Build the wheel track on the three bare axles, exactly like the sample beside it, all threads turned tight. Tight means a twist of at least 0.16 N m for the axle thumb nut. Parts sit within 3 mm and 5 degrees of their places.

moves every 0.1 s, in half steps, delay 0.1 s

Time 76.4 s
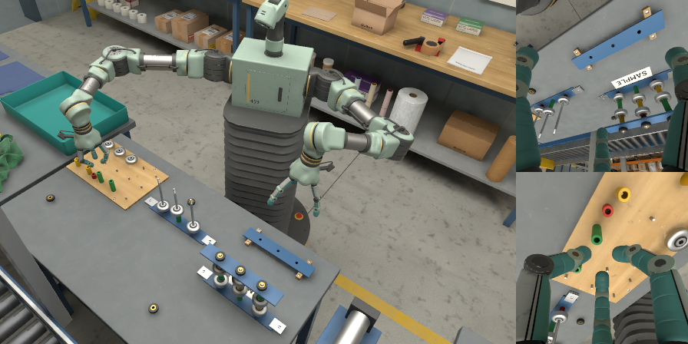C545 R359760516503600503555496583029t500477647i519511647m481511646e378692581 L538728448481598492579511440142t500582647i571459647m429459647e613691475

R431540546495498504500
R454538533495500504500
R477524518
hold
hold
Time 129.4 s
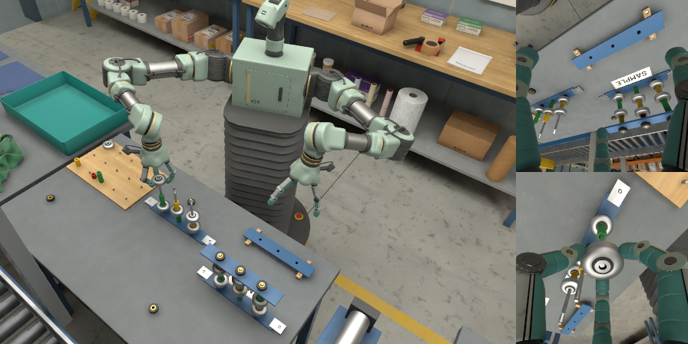C545 R427748479500600500560500580043t500471646i527515646m475515646e391682540 L539728448481598492579511440142t500582647i571459647m429459647e613691475

R501572502e503534488
R502556504
R503534501t500504499i495498499m505497499
Rt500499500i500500501m500500501
Rt500498500i501501500m499501500
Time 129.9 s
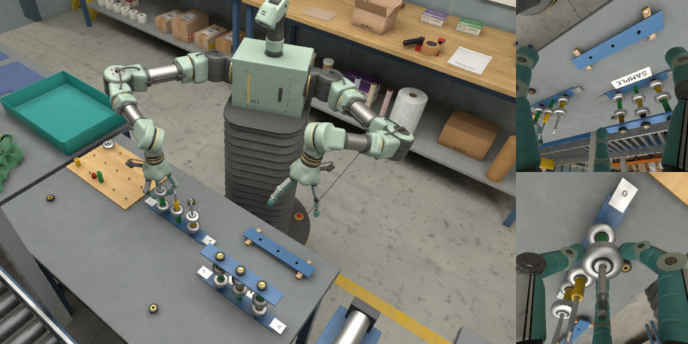C545 R427760479500600500560500580044t500471646i527515646m475515646e391688539 L539728448481598492579511440142t500582647i571459647m429459647e613691475

Rt500497500i502501500m498501500
Rt500497500i503502500m497502500
Rt500492500i507504500m493504500
Ri505503500m493504500
Ri504503500
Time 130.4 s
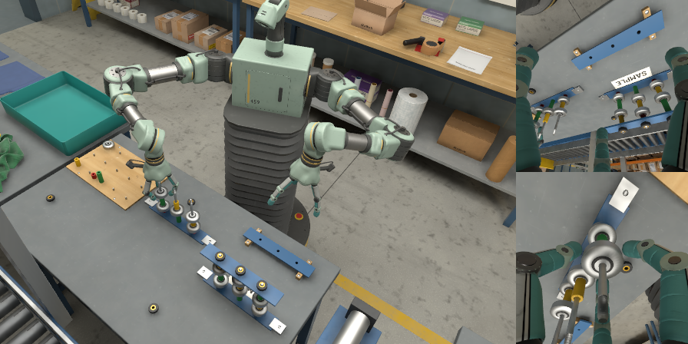C545 R427760479500600500560500580056t500464646i532518647m470518647e391688539 L539728448481598492579511440142t500582647i571459647m429459647e613691475

Rt500498500m497501500
hold
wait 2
R500476504t500502500i497498500m503498500
R498454505t500506499i493496498m508495498
R487424519t500502500i498499500m502499500
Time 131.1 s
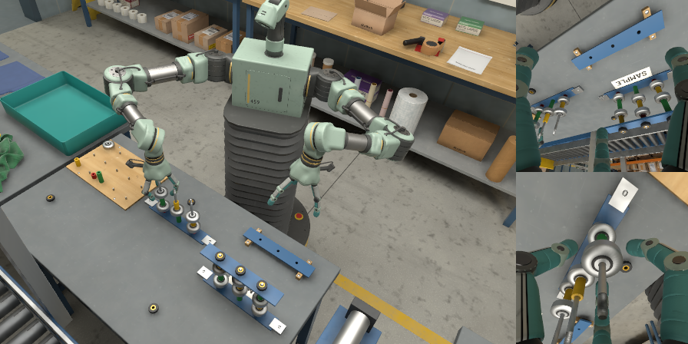C545 R427758479500600500560500580061t500461646i533519646m467519647e391688539 L539728448481598492579511440142t500582647i571459647m429459647e613691475

R472416538t500499500i501501500m499501500
R449434565m496502501
R431468587
R419502599
R416520603
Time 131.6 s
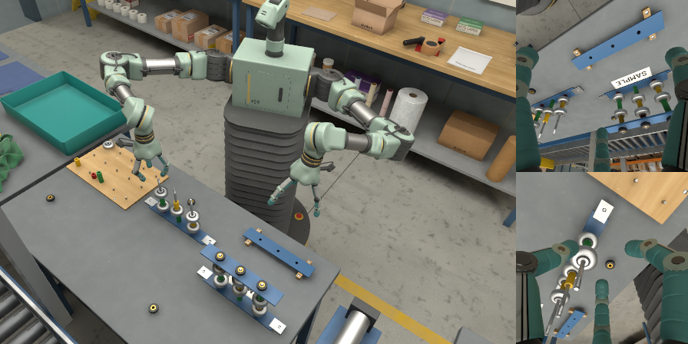C545 R417745491500600499560500580060t500462646i533519646m467519647e386681551 L539728448481598492579511440142t500582647i571459647m429459647e613691475

R417528600
R419528599
R420528601
R420528601
R420528601
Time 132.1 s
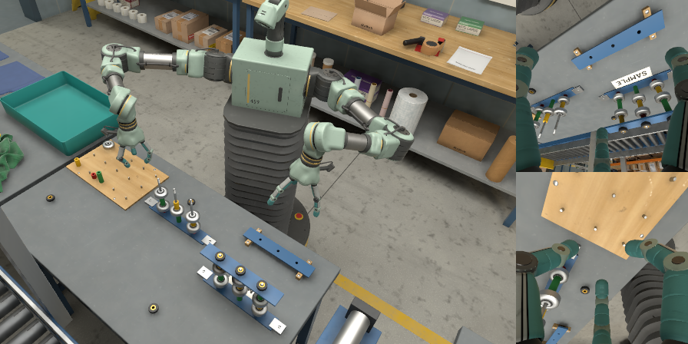C545 R398752513501600500560500580060t500462646i533519646m467519647e379688578 L538728448481598492579511440142t500582647i571459647m429459647e613691475

R419526599
R419526599
R420526601
R422528600
R420528601e526530585
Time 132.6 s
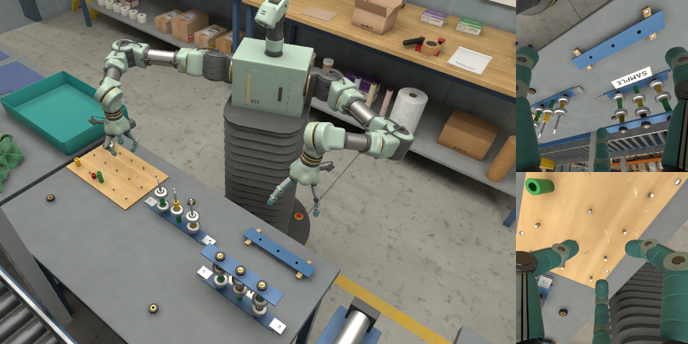C545 R380759535501600499560500580060t500462646i533519646m467519647e380697604 L538728448481598492579511440142t500582647i571459647m429459647e613691475

R421528598e526532572
R421528598
R423530597
R426532591
R443534572
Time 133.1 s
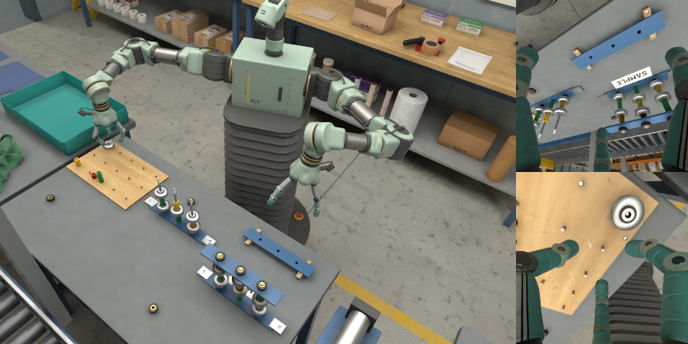C545 R362766557501600500560500580060t500462646i533519646m467519647e386703621 L538728448481598492579511440142t500582647i571459647m429459647e613691475

R462534550
R482524527
hold
hold
hold
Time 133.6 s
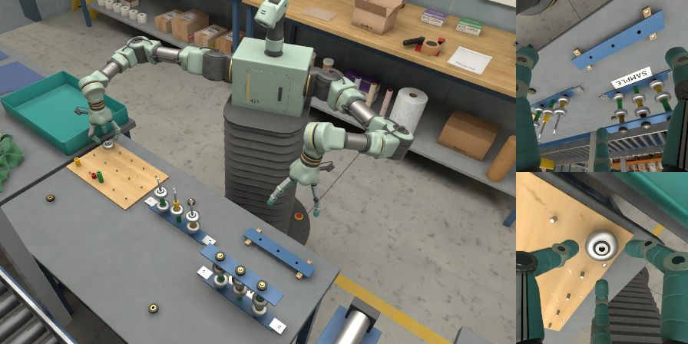C545 R354772565500600500560500580060t500462646i533519646m467519647e389704626 L538728448481598492579511440142t500582647i571459647m429459647e613691475

hold
hold
hold
R503494501
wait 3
R503518501
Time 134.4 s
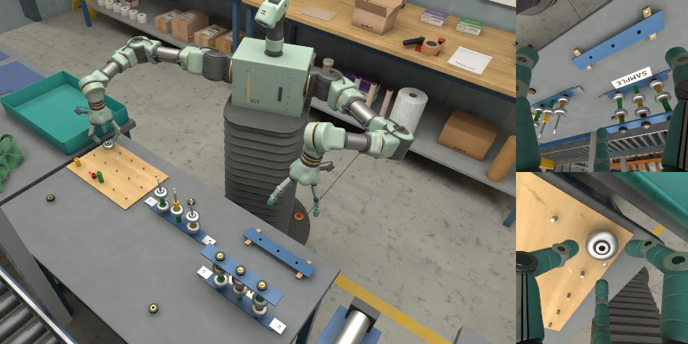C545 R355772565500600500560500580060t500462646i533519646m467519647e389704626 L538728448481598492579511440142t500582647i571459647m429459647e613691475

R503538501t500504500i497498500m504498500e498514492
R501554502
R500552500t500504500i496498500m505498500
R501536502t500504500i497498500m505497500
Rt500504500i497498500m504497500
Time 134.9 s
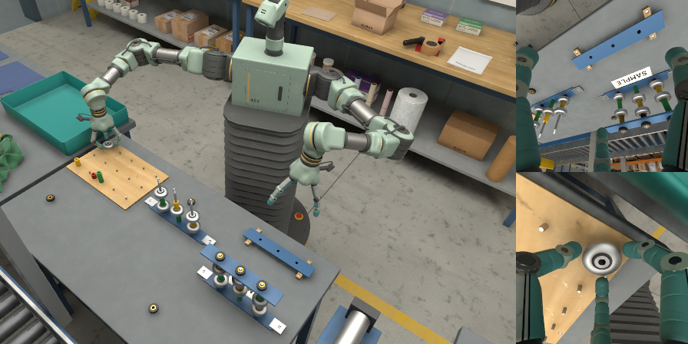C545 R354781565500600500560500580052t500466646i530517646m471517647e388706625 L538728448481598492579511440142t500582647i571459647m429459647e613691475

Rt500504501i497498501m504497500
Rt500504501i497498501m501500500
Rt500501500i499499500m502499499
Rt500504498i495497498m507496498
Rt500507497i490494496m511493496
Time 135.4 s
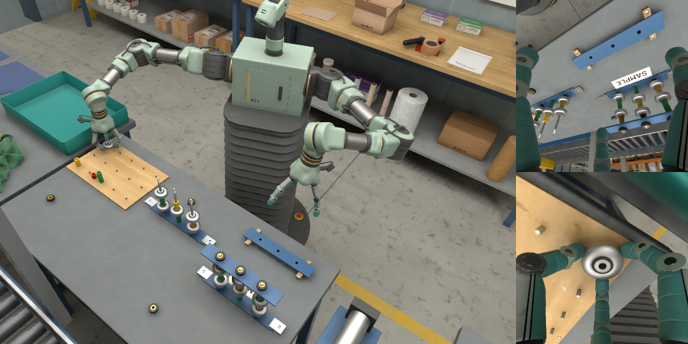C545 R354782565500600500560500580046t500469647i528516647m474516647e388707625 L539728448481598492579511440142t500582647i571459647m429459647e613691475

R503494501t500509497i489494496m512493496
R504480500
R509462496
R523446478
R541438456
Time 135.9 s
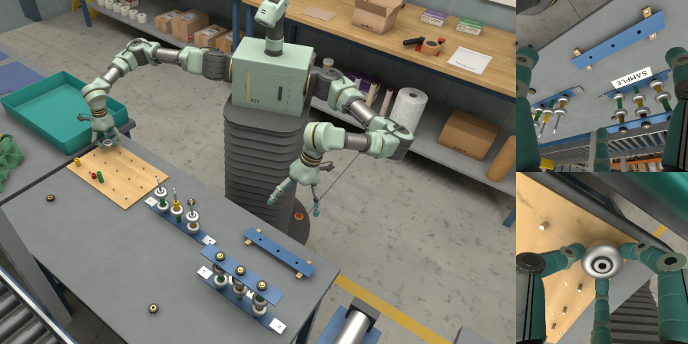C545 R355779564500600500560500580044t500470646i527516646m475514647e389706625 L538728448481598492579511440142t500582647i571459647m429459647e613691475

R559434434e483486470
R572434423e478490455
R576436419
R577436416
R577436416
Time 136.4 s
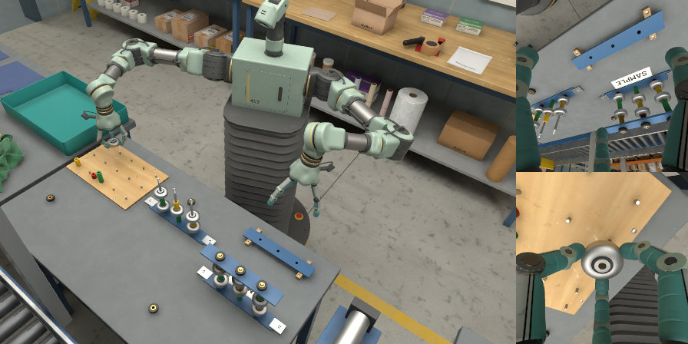C545 R369765549500600500560500580044t500470646i527516646m475514647e385703619 L538728448481598492579511440142t500582647i571459647m429459647e613691475

R580436417
R578436418
R578438418
R579440415
R579442415
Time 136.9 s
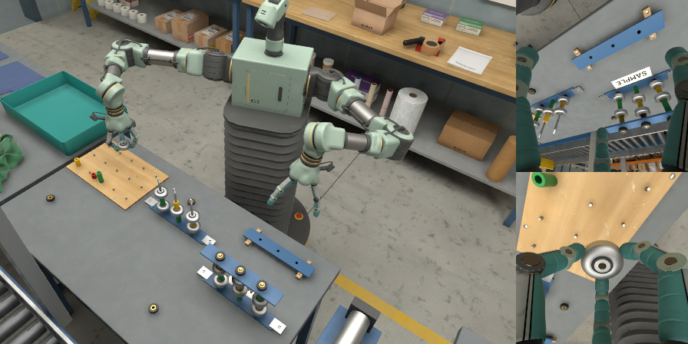C545 R386752530500600500560500580044t500470646i527516646m475514647e380696603 L538728448481598492579511440142t500582647i571459647m429459647e613691475

R581446414
R583452414e501448386
R584458411
R585464410
R585470410
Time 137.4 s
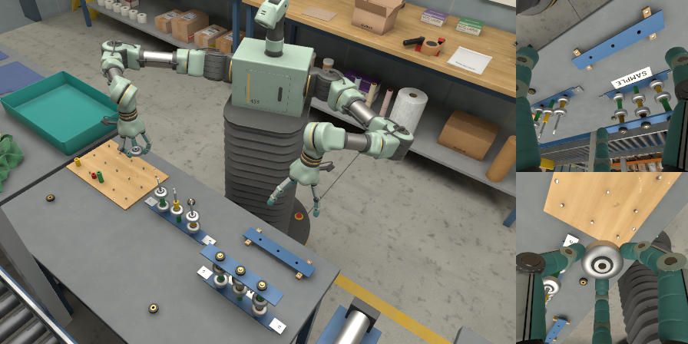C545 R405741508500600500560500580044t500470646i527516646m475514647e380684574 L538728448481598492579511440142t500582647i571459647m429459647e613691475

R587476409
R586478407
R586480407
R586480407
R586480407
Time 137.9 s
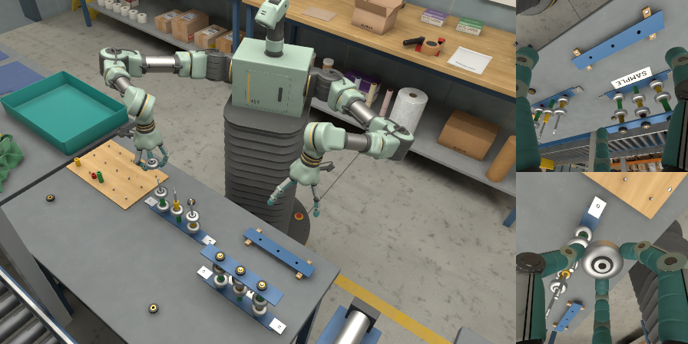C545 R422737489500600500560500580044t500470646i527516646m475514647e386678553 L539728448481598492579511440142t500582647i571459647m429459647e613691475

R585478410
R581480414
R566482430
R550486447
R528490471
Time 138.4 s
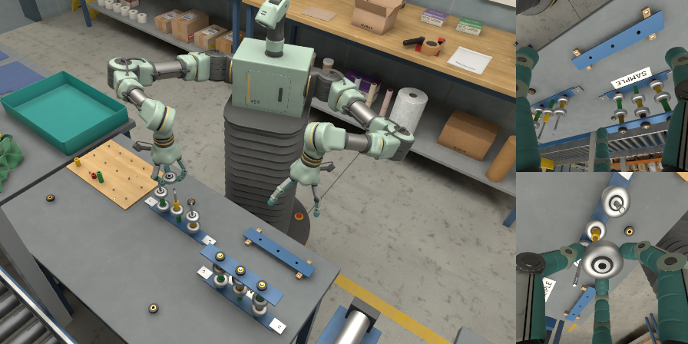C545 R440733470500600500560500580044t500470646i527516646m475514647e399675530 L539729447481598492579511440142t500582647i571459647m429459647e613691475

R513494489i490493496m510494496
hold
hold
hold
hold
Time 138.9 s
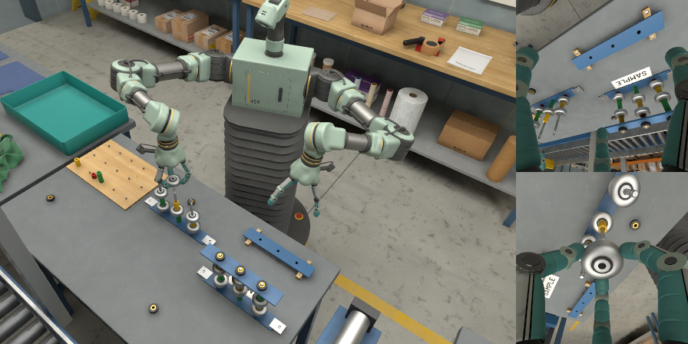C545 R442732468500600500560500580044t500470647i527515646m475514646e403674526 L539728448481598492579511440142t500582647i571459647m429459647e614691475

hold
R499498503
R497498504
hold
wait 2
R502516504
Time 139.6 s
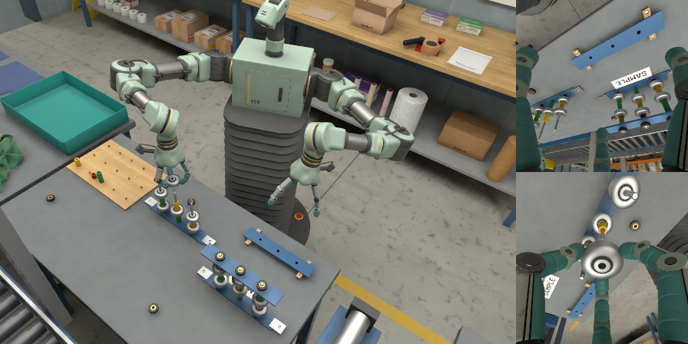C545 R442733468500600500560500580044t500470647i527515646m475514646e402674526 L539728448481598492579511440142t500582647i571459647m429459647e613691475

R502532504
R502542504
R500536504
R502534504
R502538504
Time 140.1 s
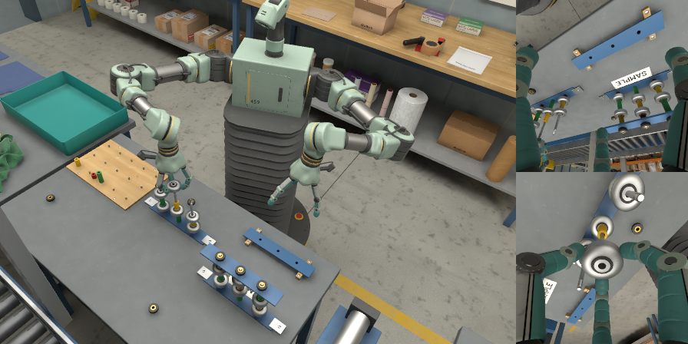C545 R442740468500600500560500580044t500470647i527515646m475514646e402678526 L539728448481598492579511440142t500582647i571459647m429459647e613691475

R501554502
R501570502
R499570503
R501554502t500506498i492496497m507496498
R501528502t500502499i497499499m502498499
